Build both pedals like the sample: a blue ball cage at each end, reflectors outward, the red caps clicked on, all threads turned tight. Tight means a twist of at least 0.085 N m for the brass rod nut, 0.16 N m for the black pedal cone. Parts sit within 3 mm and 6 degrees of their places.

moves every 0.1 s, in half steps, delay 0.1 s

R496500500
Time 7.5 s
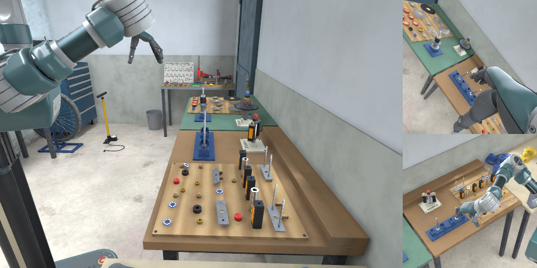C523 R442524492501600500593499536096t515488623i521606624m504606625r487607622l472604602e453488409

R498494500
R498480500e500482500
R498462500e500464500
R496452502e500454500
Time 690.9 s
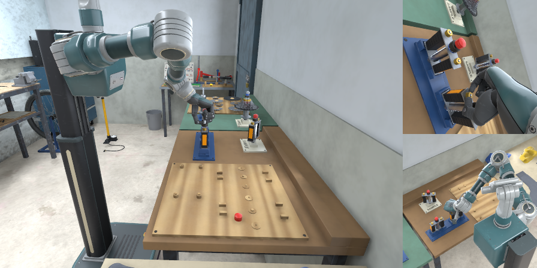C523 R503587474517593469588500548003t517533607i519559608m506543574r491540566l479539560e480503404

R498500501t502515492i502488492m500500497r500500497l500500497
Rt502519489i503484489m500500497
Rt502518490m500500497r500500497l501500497
Rt502515492i503486492m500500497r500500497
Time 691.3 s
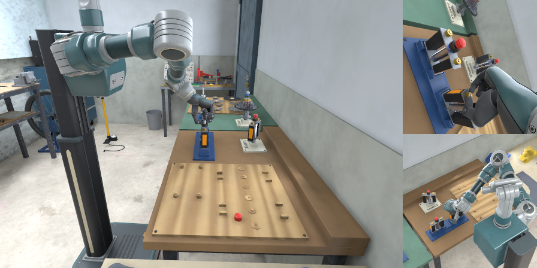C523 R503588474517593469588500548002t518534606i518558607m506544571r491540564l479539557e480503404

Rt501510495i502490495m500500497l501501498
Rt500508496i501492496m500500497r499500497l500500498
Rm500500497l500500498
R499500503500502500500m500500497r500500497l500500498
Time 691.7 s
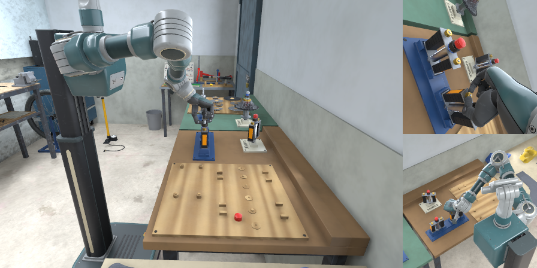C523 R503587474517593469588500548002t518534606i519558608m506544568r490540561l479540555e480503404

R498500501500512500500t501511495i502490495m500500497l500501498
R498500501500522500500t501510495i502491495r500501498
R498500501500528500500t501508496i502492496m500501498l500501499
R498500501500530500500l500501499e509506524
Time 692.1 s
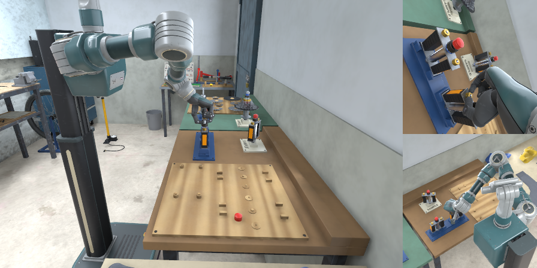C523 R503587474515594468591500541002t517534606i519558608m507544564r490540558l479540552e481503406

R498500501500530500500m500501499r500501499
R498500501500530500500l500501499
R498500501500528500500
R499500503500528500500r499502499
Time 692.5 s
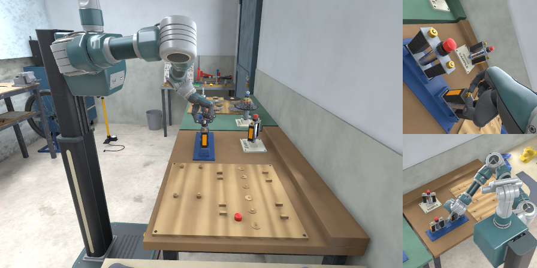C523 R503587473508594466598499520002t517534606i520557608m506545563r490541557l478542551e483505411

R497500503500528500500
R497500503500530500500e505508526
R497500503500530500500t503511495i501491495
R497500503500530500500t503512493i501489493
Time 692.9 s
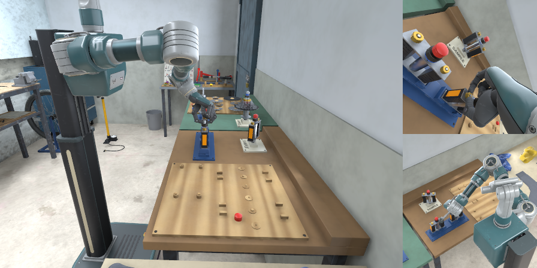C523 R503587473501594465600499500002t516534606i520557608m506545563r490543556l478542551e484507415

R498500501498528501500t504514492i501487492
R496500502498528501500t505516491i502485491
R497500503500530500500t505518489i503484489
R498502505500530500500t505519488i502483488
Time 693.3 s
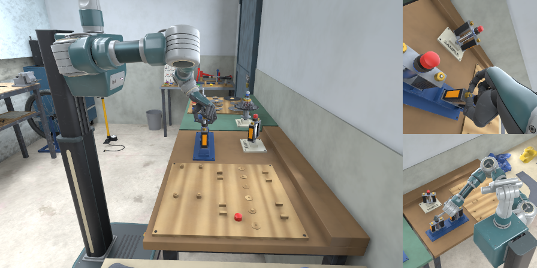C523 R503587473493594466598499479002t516534606i521557608m506545563r490543556l478542551e485510419

R497502503500528500500i503483489
R497500503500528500500
R497500503500530500500e502504519
R498500505498530501500e502492523
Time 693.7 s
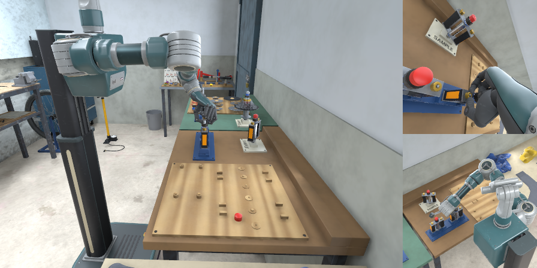C523 R502587473487594468591499459002t514534606i518557607m506545563r490543556l478542551e485513422

R498500505500528500500e501484526
R498500505499526498500
R498500505499518498500
hold
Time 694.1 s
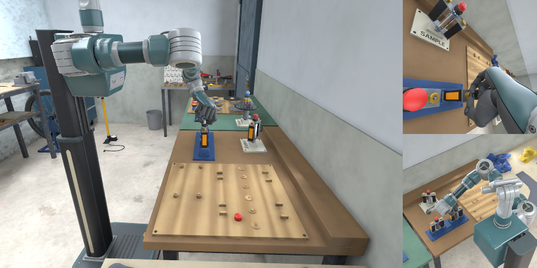C523 R502587473481594471581499442002t514535606i519557607m506545563r490543556l478542551e486511426

hold
R499500503
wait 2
Rt508519489i504484490
R499500503
hold
R499500503
hold
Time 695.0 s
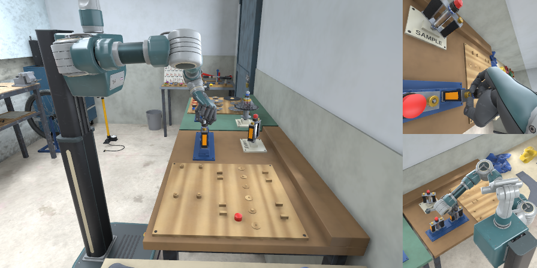C523 R502587473480594472579499439001t516535606i518557607m506545563r490543556l478542551e486511426

Rt507518490i504485490
R500500504t503509496i501492496
R501502506500502500500t499500500i500499500
R502502508t500499500i500501500
Rt501498500i500502500
Rt501497500i500502500
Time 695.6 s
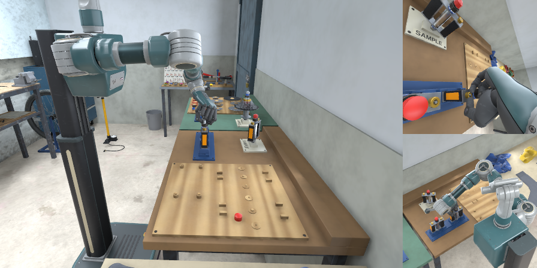C523 R502587473480594472578499438003t515534607i518558608m506545563r490543556l478542551e486512426

Rt501497500i500502499
Ri499502500
Ri499502500m500499502r500499501l500499501
Rt501500500i500502500m500499506r500499502
Rt501501500m500498507r500498506l501498505
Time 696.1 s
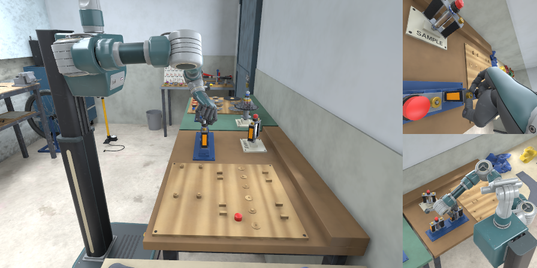C523 R502588474480594472579499438008t516530607i518561608m506545563r490543556l478542551e486512427

Rm500499507r500499504l501499504
Rm500500505l501499506
Rm500501504r500498503
Rr500498503l501499503
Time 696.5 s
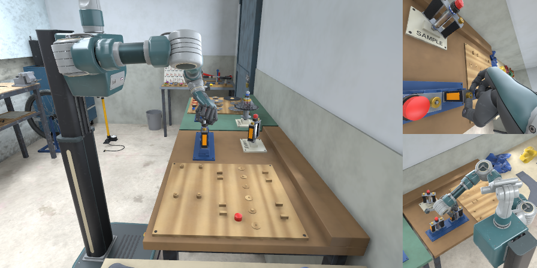C523 R502587474480594472579499438007t517531607i518563607m507543572r490541561l479540556e486512426

R496500502500496500500r500499503l500500502
R496500502500484500500l500500501
R499498503500462500500
R499498503500428500500r500501501
